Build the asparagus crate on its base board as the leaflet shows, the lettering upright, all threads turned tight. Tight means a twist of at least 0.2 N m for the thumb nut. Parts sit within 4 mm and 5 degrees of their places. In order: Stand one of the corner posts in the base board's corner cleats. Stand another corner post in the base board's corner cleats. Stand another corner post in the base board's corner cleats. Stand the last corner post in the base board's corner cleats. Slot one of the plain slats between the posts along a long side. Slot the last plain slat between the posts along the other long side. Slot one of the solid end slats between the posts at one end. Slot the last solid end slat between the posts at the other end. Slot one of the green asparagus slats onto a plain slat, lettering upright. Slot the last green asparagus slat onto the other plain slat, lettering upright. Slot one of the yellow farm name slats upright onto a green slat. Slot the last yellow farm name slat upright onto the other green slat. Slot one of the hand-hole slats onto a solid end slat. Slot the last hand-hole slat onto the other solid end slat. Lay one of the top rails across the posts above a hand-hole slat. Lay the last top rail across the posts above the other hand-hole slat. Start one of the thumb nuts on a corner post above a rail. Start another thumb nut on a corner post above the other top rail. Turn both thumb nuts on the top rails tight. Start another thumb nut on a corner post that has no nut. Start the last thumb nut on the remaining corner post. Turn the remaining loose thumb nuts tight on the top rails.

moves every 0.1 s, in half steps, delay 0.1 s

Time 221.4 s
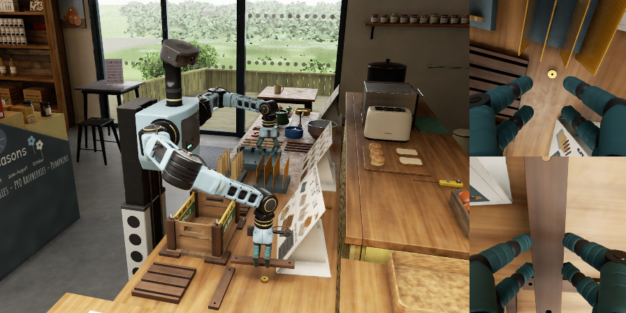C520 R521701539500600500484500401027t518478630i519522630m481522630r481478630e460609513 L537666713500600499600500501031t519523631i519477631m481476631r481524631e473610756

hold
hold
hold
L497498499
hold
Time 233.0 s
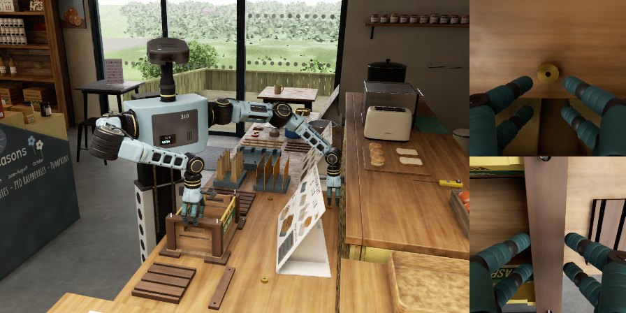C520 R460686580499600498474498403035t518474630i519526631m481526631r481475630e396601550 L613714676508600498525500597031t519524631i519477631m481476631r481524631e548616697

Rt500498500i500503500m500503500
Rt500498501r500497501 L498504501
Rt500498501i500502500 L498516501
R497490502t500498501 L498528501
R496474501 L498534501
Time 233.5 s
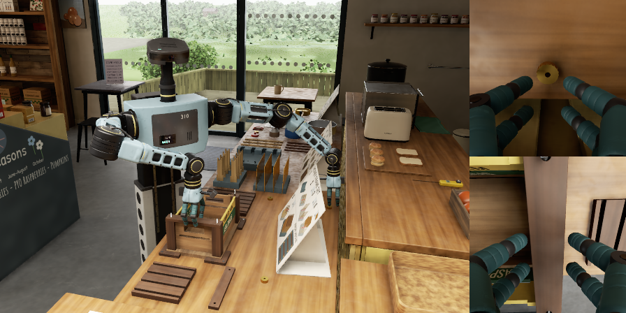C520 R460686581499600498474498403041t518471631i519529631m481529631r481471631e396601550 L613715676508600498525500597031t519524631i519477631m481476631r481524631e548617697

R484458491 L498528501t500495500i500504500m500504500r500495500
R463446474 L497516499
R436448452 Li500504500m500504500
R415462435 Lt500496500i500504500m500504500r500496500
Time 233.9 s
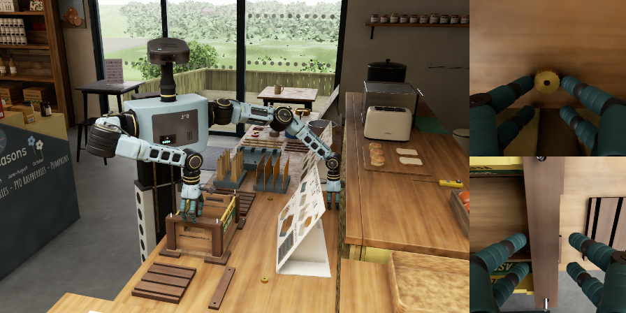C520 R458680579499600498474498403043t518470631i519529631m481529631r481470631e393599550 L614720676508600498525500597025t519520631i519479631m481478631r481521631e548620693

R401480422 Lt500499500i500501500m500501500r500499500
R395498416e374502510 Lt500496498i500506498m500505498r500495498
R392508416e373508519 Lt500493497i500511496m500509497r500490496
R392512416501500502500e378514527 Lt500492497i500513495m500511496r500488495
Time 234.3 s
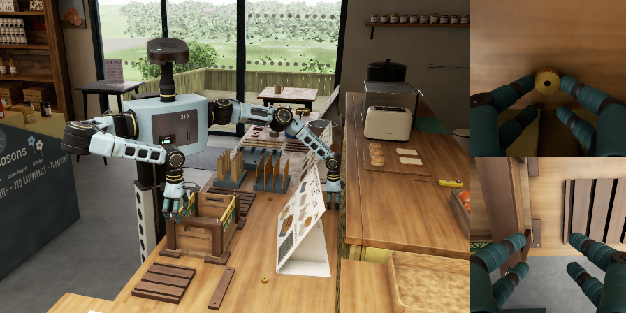C520 R443676567500600498474499403043t518470631i519529631m481529631r481470631e373597550 L613720676508600498525500597023t519519631i519480631m481482630r481517631e548621693

R392514416e383520534 Li500512496r500491497
R392516416e392524540 Lt500492498i500513496
R390518415e402526545
R391518414e407526548 Lm500501500
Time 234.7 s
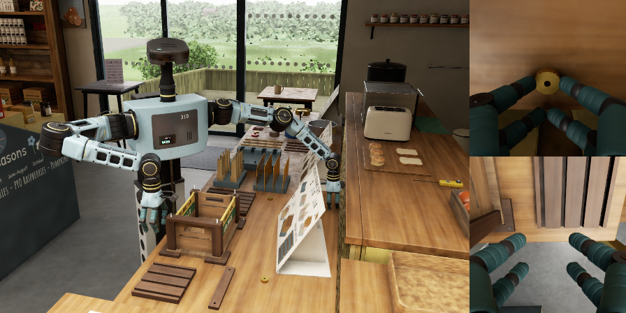C520 R427678554500600499474499403043t518470631i519529631m481529631r481470631e353600555 L613720676508600498525500597021t519518630i519481630m481491627r481507627e548621693

R390518415500500500500e418528551
R391520414e433528548
R390524415e443528544
R392530416
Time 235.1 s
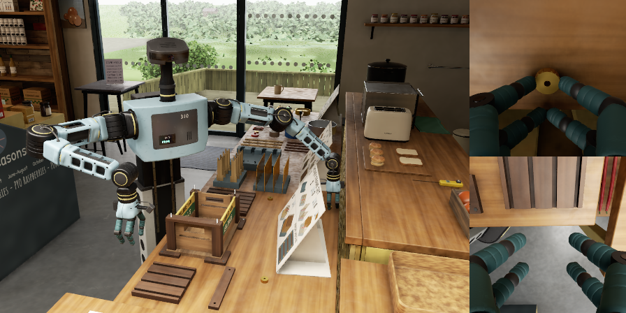C520 R410681540501600500474500403043t518470631i519529631m481529631r481470631e339605563 L613720676508600498525500597021t519518631i519481631m481492627r481507627e548621692

R397540423
R406552429
R426556444
R450554462
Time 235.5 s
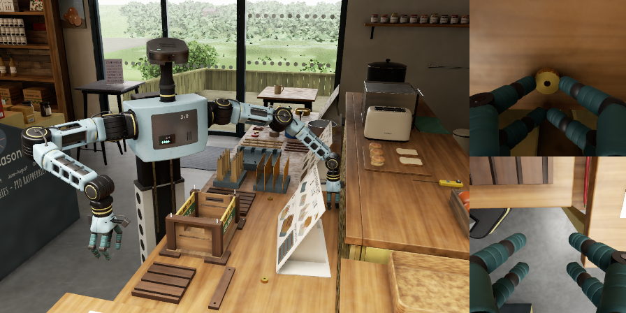C520 R393686527501600500474500403043t518470631i519529631m481529631r481470631e333608569 L613720676508600498525500597021t519518631i519481631m481492627r481507627e548621693

R472542480
hold
hold
R496502501500500500500
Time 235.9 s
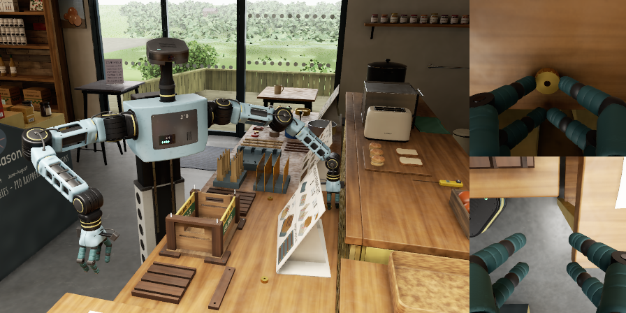C520 R387694522500600500474500403043t518470631i519529631m481529631r481470631e333609568 L613720676508600498525500597021t519518631i519481631m481492627r481507627e548621693

hold
hold
hold
hold
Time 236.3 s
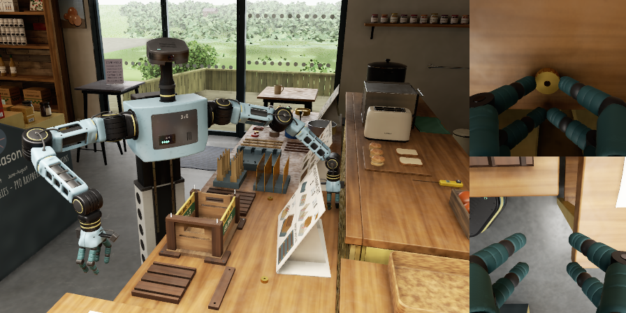C520 R387694522500600500474500403043t518470631i519529631m481529631r481470631e333609568 L613720676508600498525500597021t519518631i519481631m481492627r481507627e548621693

R498500501 L499498503
hold
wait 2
L500482500
L498464501
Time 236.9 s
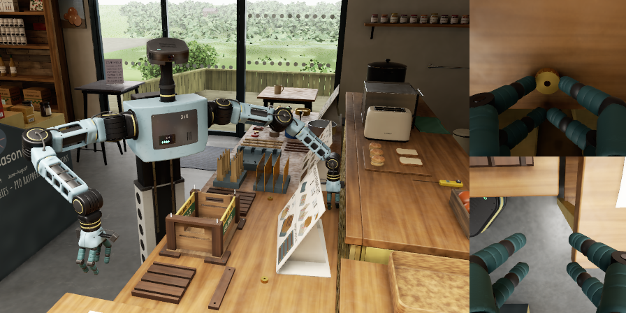C520 R387694522500600500474500403043t518470631i519529631m481529631r481470631e333609568 L614720676508600498525500597021t519518631i519481631m481492627r481507627e548621693

L498432501
L496406501
L497384499
L498372501
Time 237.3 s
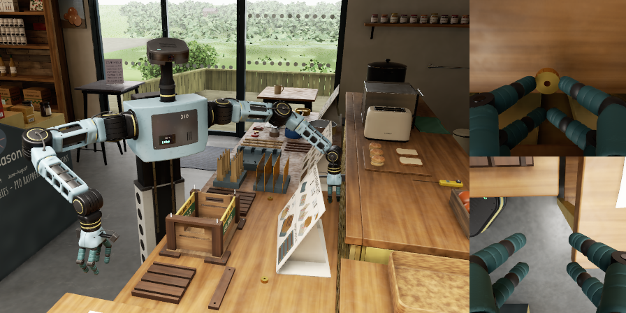C520 R387694522500600500474500403043t518470631i519529631m481529631r481470631e333609568 L614709676508600498525500597020t519518631i519481631m481492627r481507627e548616698

L498368501
L498366501
L498372501
L497380502
